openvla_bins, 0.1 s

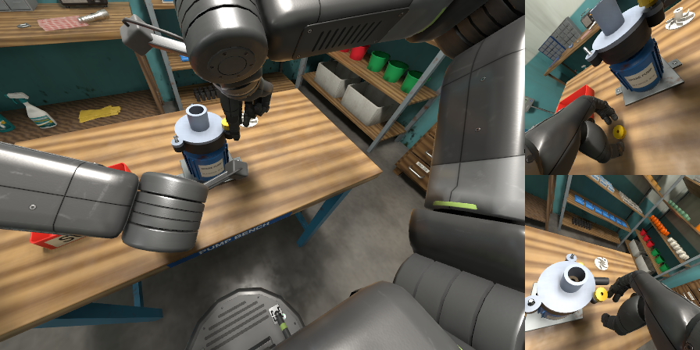R -47 -98 383, -8 59 80, 18 -78 60, 28, tips 15 25 125, 24 68 126, 6 68 125, -10 40 66, -22 39 59. L -170 80 405, -8 60 80, 65 64 -41, 40, tips 15 -19 125, 24 -74 126, 6 -75 126, -10 -40 66, -22 -39 59. Base. Camera 1245, 7 -60 -80

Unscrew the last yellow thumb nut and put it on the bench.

122 124 131 129 124 123 73 128 128 128 128 128 128 128 128 128 128 128 128 128 128 128 127 128 128 128 128 128 107 128 128 128 128 128 128 128 128 128 128 128 128 128 128 128 128 128 128
